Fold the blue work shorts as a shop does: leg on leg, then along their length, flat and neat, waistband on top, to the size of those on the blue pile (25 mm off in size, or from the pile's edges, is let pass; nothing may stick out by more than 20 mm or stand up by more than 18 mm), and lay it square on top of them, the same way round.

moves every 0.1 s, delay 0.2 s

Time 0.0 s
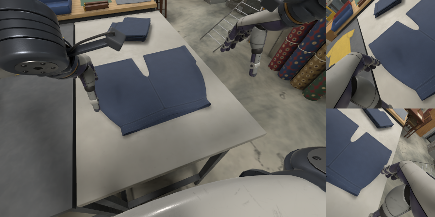C553 R550559336500600500466500594096t515488623i521606624m504606625r487607622l472604602e627553293 L453573319500600500534500406096t515512623i521394624m504394625r487393622l472396602e383535271 E480552

hold
E508498
E530493
E561485
E594476
E621469
E641464
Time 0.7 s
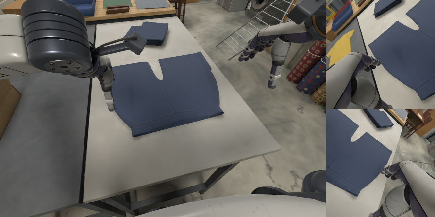C551 R565560327500600500481500598096t515488623i521606624m504606625r487607622l472604602e635554272 L468574325500600500519500402096t515512623i521394624m504394625r487393622l472396602e390536288 E489550

E650462
E647463
E633467
E609473
E577481
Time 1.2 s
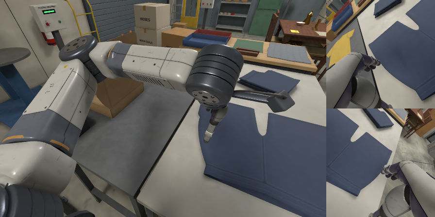C540 R614564253500600500553500585096t515488623i521606624m504606625r487607622l472604602e627558165 L542578319500600500447500415096t515512623i521394624m504394625r487393622l472396602e460540345 E532539

hold
hold
hold
hold
hold
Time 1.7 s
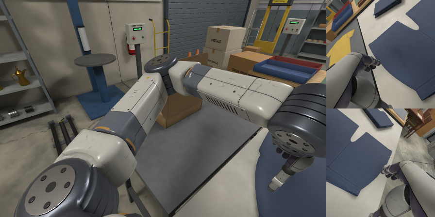C535 R616566213500600500578500562096t515488623i521606624m504606625r487607622l472604602e599560126 L569579299500600500422500438096t515512623i521394624m504394625r487393622l472396602e501542351 E551535

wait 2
E497500
E484500
E463500
E436500
E409500
E385500
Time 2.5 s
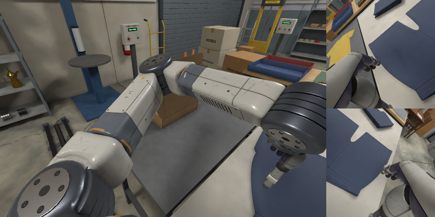C535 R616566220500600500575500567096t515488623i521606624m504606625r487607622l472604602e604560132 L565579303500600500425500433096t515512623i521394624m504394625r487393622l472396602e494542351 E548534

E363500
E346500
E335500
E328500
E327500
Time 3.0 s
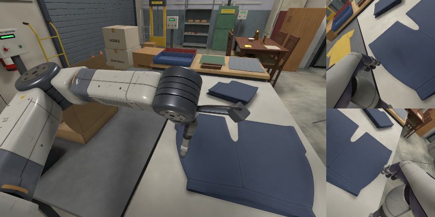C535 R598566290500600500521500598096t515488623i521606624m504606625r487607622l472604602e640560211 L508579327500600500479500402096t515512623i521394624m504394625r487393622l472396602e423542325 E512534

E330500
E339500
E354500
E372500
E395500
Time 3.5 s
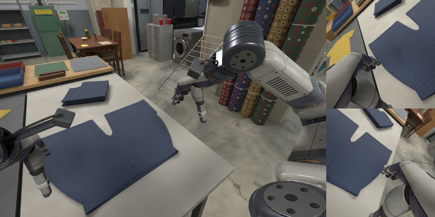C535 R509566344500600500435500576096t515488623i521606624m504606625r487607622l472604602e597560330 L425579294500600500565500424096t515512623i521394624m504394625r487393622l472396602e376542224 E459534

E422500
E451500
hold
hold
hold
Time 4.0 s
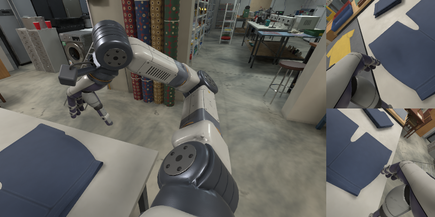C535 R447566331500600500405500530096t515488623i521606624m504606625r487607622l472604602e528560366 L401579245500600500595500470096t515512623i521394624m504394625r487393622l472396602e396542160 E428534

hold
hold
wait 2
B500505500
B500518500
B500534500
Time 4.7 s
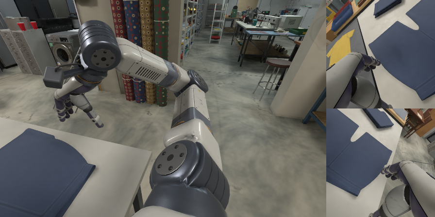C535 R443566329500600500404500527096t515488623i521606624m504606625r487607622l472604602e523560367 L400579242500600500596500473096t515512623i521394624m504394625r487393622l472396602e398542156 E426534

B500546500
B500552500
B500550500
B500540500
B500525500
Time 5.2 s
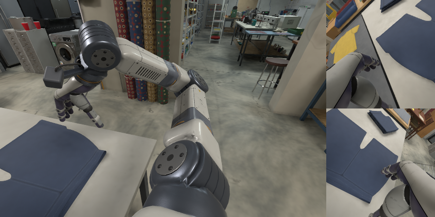C535 R443565330500600500404500527096t515488623i521606624m504606625r487607622l472604602e525560370 L400580242500600500596500473096t515512623i521394624m504394625r487393622l472396602e399542160 E426534

B500508499
B500499493
B500497483
B500499472
B500500462
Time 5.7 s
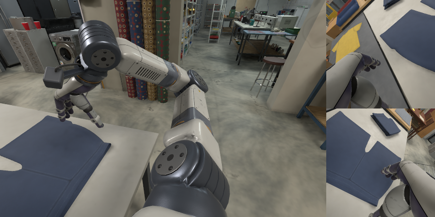C535 R443566329500600500404500527096t515488623i521606624m504606625r487607622l472604602e522560367 L400579242500600500596500473096t515512623i521394624m504394625r487393622l472396602e399542155 E426534

B500501453
B500501444
B500501437
B500500432
B500500426
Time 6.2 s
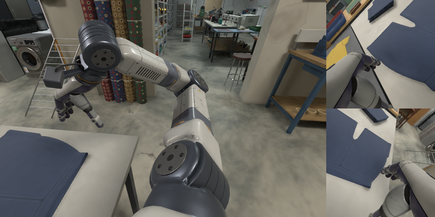C535 R443566329500600500404500527096t515488623i521606624m504606625r487607622l472604602e520560367 L400580242500600500596500473096t515512623i521394624m504394625r487393622l472396602e400542153 E426534

B500500423
B500500422
B500500422
B500500422
B500500426
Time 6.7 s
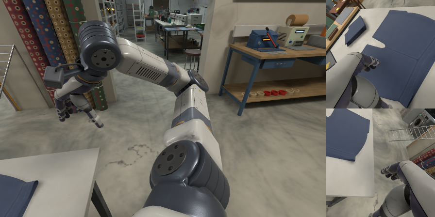C535 R443566329500600500404500527096t515488623i521606624m504606625r487607622l472604602e519559367 L400579242500600500596500473096t515512623i521394624m504394625r487393622l472396602e400542152 E426534

B500500430
B500500436
B500500442
B500500451
B500500459
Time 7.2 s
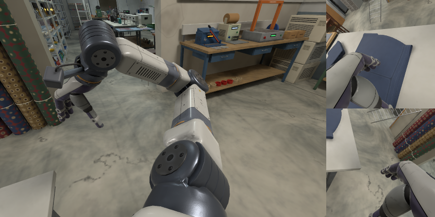C535 R443566329500600500404500527096t515488623i521606624m504606625r487607622l472604602e521559367 L400579242500600500596500473096t515512623i521394624m504394625r487393622l472396602e400542154 E426534

B500500469
B500500480
B500500491
hold
hold
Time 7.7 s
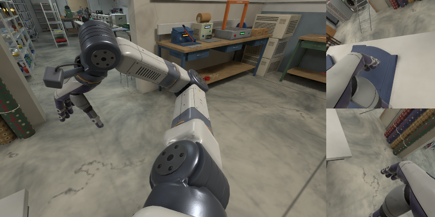C535 R443566329500600500404500527096t515488623i521606624m504606625r487607622l472604602e523559367 L400579242500600500596500473096t515512623i521394624m504394625r487393622l472396602e398542156 E426534

E502500
E515501
E537504
E564508
E592512
